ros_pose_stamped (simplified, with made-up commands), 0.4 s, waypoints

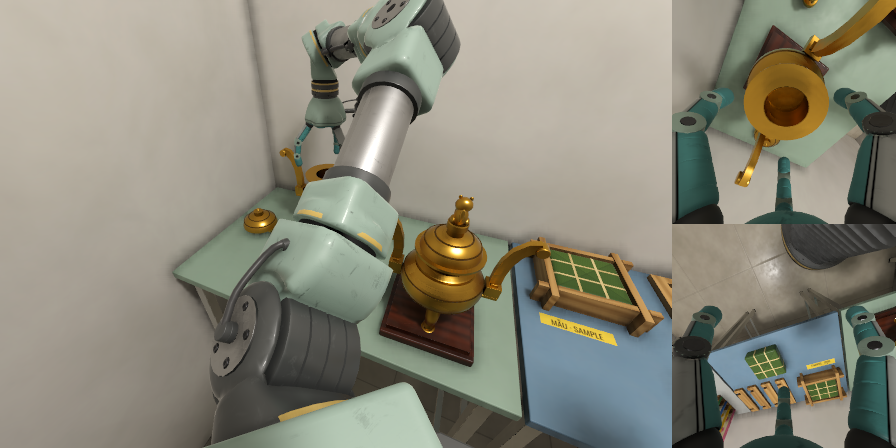R 452 -33 287, 0 0 -100, 0 100 0, 142, tips 0 -82 147, 71 41 147, -71 41 147. L 212 722 231, 0 0 -100, 38 -92 0, 122, tips 0 69 147, 60 -35 147, -60 -35 147. Base. Head 74 37. Camera 50 86 519, 22 77 -60, 96 -28 0
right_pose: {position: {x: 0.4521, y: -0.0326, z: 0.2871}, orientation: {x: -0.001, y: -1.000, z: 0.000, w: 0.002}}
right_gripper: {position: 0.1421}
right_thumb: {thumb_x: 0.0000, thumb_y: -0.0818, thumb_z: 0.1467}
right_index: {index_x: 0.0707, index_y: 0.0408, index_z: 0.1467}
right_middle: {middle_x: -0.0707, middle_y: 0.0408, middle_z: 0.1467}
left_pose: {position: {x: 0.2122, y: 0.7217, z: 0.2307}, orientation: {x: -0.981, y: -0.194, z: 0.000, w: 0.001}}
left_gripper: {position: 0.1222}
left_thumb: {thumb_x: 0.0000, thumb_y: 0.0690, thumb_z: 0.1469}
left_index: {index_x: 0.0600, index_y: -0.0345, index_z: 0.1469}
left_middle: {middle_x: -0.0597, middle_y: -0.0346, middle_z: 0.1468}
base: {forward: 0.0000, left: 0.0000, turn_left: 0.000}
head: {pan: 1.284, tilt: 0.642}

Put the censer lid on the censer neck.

right_pose: {position: {x: 0.4517, y: -0.0328, z: 0.2873}, orientation: {x: -0.001, y: -1.000, z: 0.000, w: 0.001}}
left_pose: {position: {x: 0.1207, y: 0.7635, z: 0.2429}, orientation: {x: -0.946, y: -0.325, z: 0.001, w: 0.000}}
left_gripper: {position: 0.0941}
left_thumb: {thumb_x: 0.0000, thumb_y: 0.0599, thumb_z: 0.1469}
left_index: {index_x: 0.0446, index_y: -0.0254, index_z: 0.1468}
left_middle: {middle_x: -0.0445, middle_y: -0.0254, middle_z: 0.1467}
base: {forward: -0.0001, left: 0.0000, turn_left: 0.000}
